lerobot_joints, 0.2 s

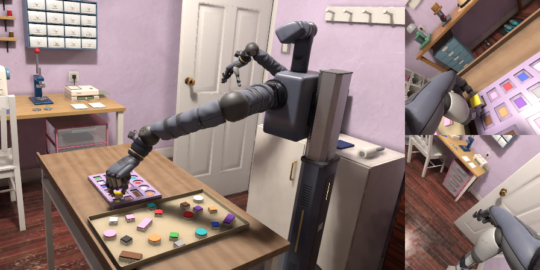R joints 84 44 -55 111 -117 102 -124, 541 -184 313, 0 0 -100, 100 0 0, 96, tips 15 -12 123, 21 106 124, 4 106 125, -13 107 122, -28 104 102. L joints 76 111 -104 91 53 -49 81, 257 760 48, 0 0 -100, -21 -98 0, 11, tips 15 -28 124, 15 -64 126, 6 -45 63, -10 -43 56, -22 -42 51. Torso joints 664. Camera -648 1389 616, 63 -72 -30, -74 -67 8
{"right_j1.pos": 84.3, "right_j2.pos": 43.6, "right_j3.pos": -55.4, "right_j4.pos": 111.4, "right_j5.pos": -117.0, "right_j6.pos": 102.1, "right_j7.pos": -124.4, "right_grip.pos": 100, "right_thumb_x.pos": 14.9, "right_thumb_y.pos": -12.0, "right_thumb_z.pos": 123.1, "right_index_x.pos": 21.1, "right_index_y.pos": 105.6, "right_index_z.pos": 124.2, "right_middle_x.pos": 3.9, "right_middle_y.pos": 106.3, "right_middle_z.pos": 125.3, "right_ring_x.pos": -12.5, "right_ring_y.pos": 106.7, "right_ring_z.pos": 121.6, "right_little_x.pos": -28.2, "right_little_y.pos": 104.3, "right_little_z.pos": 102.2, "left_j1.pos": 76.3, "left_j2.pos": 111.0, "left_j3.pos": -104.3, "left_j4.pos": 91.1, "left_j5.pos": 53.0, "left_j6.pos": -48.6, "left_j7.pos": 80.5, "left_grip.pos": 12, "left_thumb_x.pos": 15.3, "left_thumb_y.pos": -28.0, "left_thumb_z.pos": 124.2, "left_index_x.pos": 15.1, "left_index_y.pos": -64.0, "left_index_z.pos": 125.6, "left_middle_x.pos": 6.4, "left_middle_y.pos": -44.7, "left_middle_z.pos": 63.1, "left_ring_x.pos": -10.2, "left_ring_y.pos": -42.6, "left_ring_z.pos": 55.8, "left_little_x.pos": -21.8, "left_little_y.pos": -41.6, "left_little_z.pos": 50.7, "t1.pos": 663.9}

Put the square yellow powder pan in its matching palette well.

{"right_j1.pos": 84.4, "right_j2.pos": 43.6, "right_j3.pos": -55.5, "right_j4.pos": 111.4, "right_j5.pos": -117.1, "right_j6.pos": 102.1, "right_j7.pos": -124.4, "right_grip.pos": 100, "right_thumb_x.pos": 14.9, "right_thumb_y.pos": -12.0, "right_thumb_z.pos": 123.1, "right_index_x.pos": 21.1, "right_index_y.pos": 105.6, "right_index_z.pos": 124.3, "right_middle_x.pos": 3.9, "right_middle_y.pos": 106.3, "right_middle_z.pos": 125.3, "right_ring_x.pos": -12.6, "right_ring_y.pos": 106.7, "right_ring_z.pos": 121.6, "right_little_x.pos": -28.2, "right_little_y.pos": 104.3, "right_little_z.pos": 102.2, "left_j1.pos": 76.3, "left_j2.pos": 110.9, "left_j3.pos": -104.7, "left_j4.pos": 90.9, "left_j5.pos": 52.9, "left_j6.pos": -48.3, "left_j7.pos": 80.8, "left_grip.pos": 0, "left_thumb_x.pos": 16.3, "left_thumb_y.pos": -40.4, "left_thumb_z.pos": 121.2, "left_index_x.pos": 17.4, "left_index_y.pos": -53.0, "left_index_z.pos": 122.5, "left_middle_x.pos": 6.4, "left_middle_y.pos": -44.8, "left_middle_z.pos": 63.1, "left_ring_x.pos": -10.4, "left_ring_y.pos": -42.4, "left_ring_z.pos": 55.9, "left_little_x.pos": -21.3, "left_little_y.pos": -41.6, "left_little_z.pos": 50.7, "t1.pos": 663.9}
